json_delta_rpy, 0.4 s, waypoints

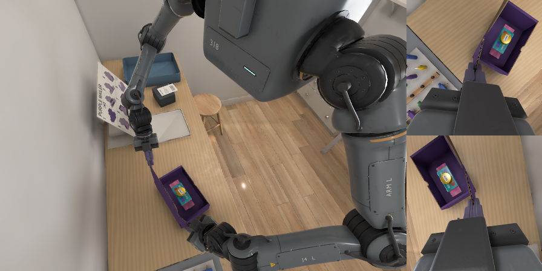R 339 -131 167, 20 47 -86, 93 -37 1, 2. L 348 192 166, 18 -48 -86, -94 -33 -1, 6. Base. Camera 423 295 930, -38 -44 -81, -80 60 6

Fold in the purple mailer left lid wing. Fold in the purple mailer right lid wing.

{"right": {"position": {"x": -17.2, "y": 11.6, "z": -5.8}, "rotation": {"roll": -0.5, "pitch": 0.4, "yaw": -17.2}, "grip": 0.00}, "left": {"position": {"x": -18.2, "y": -9.7, "z": -3.4}, "rotation": {"roll": -0.3, "pitch": 0.2, "yaw": 17.3}, "grip": 0.00}}
